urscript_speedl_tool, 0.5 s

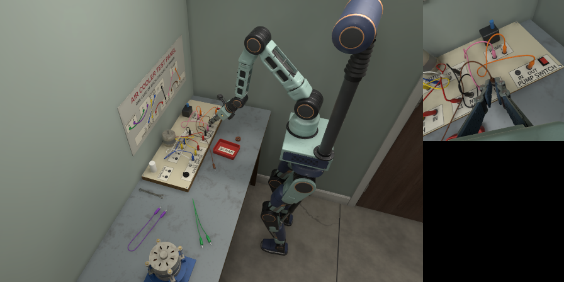R -18 1166 1288, -52 79 31, 51 0 86, 11. Base. Camera 1245, -1 72 69, 100 2 0

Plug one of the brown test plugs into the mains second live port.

speedl(in_tool([-0.012, 0.000, 0.015, 0.00, 0.00, 0.00]), a=5)
rq_move(255)
set_base([0.000, 0.000, 0.000])
